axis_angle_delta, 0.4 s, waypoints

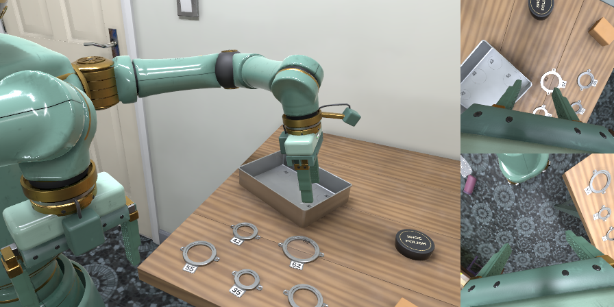R 502 -46 171, -1 0 -100, 15 99 0, 110. L 586 377 117, 21 6 -98, 30 -96 1, 62. Camera 828 -180 510, -55 69 -48, 78 62 0

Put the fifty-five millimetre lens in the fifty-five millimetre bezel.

right position: 0.0 0.0 0.0
left position: -2.7 5.8 -2.8; rotation: -0.06 0.37 -0.93 0.8
